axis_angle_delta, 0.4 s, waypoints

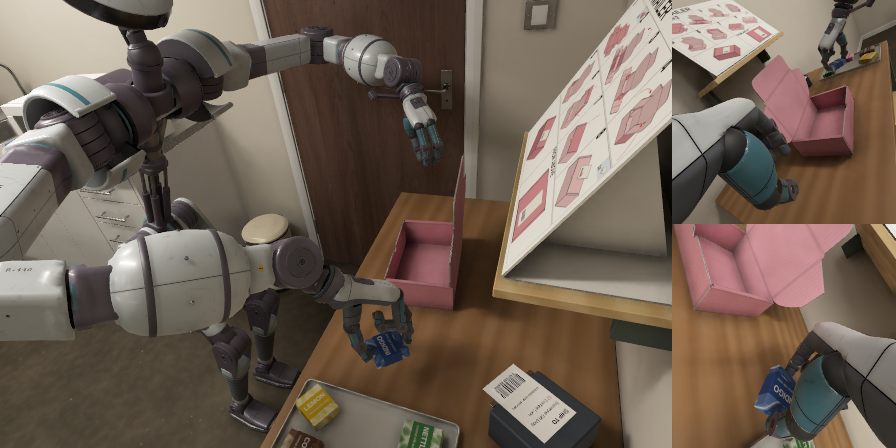R 724 -261 939, 24 -21 -95, 73 68 3, 40, tips 21 16 153, 21 96 155, 8 56 79. L 657 296 1024, 17 -19 -97, -61 75 -25, 36, tips 21 -30 153, 30 -87 155, 5 -86 154. Base. Camera 937 -716 1576, -42 70 -58, 90 40 -16

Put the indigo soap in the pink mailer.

right position: -0.1 15.0 1.6; rotation: 0.09 -0.15 -0.98 15.6; gripper: 2.4; thumb: 0.1 1.9 -0.2; index: 0.2 -1.8 -0.3; middle: 0.0 -0.1 0.1
left position: -0.1 0.0 0.1; rotation: 0.40 -0.73 -0.55 0.2; gripper: 3.6; thumb: -0.1 0.1 0.0; middle: 0.0 0.1 0.0
base: 0.0 0.0 0.0
